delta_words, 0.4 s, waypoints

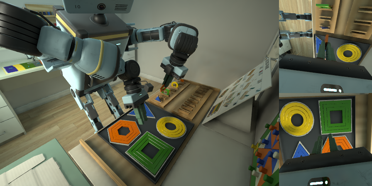R 12 368 399, 27 90 -33, -53 -15 -83, 20. L 129 291 572, -23 95 22, 62 32 -72, 6. Base. Camera 1253, 0 51 86, 100 1 0

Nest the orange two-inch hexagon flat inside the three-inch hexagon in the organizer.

R left 1 up 21 away 51 tipnear 10 ccw 5 tipright 7 L up 6 near 9 tipaway 2 ccw 8 close 5 B500500500
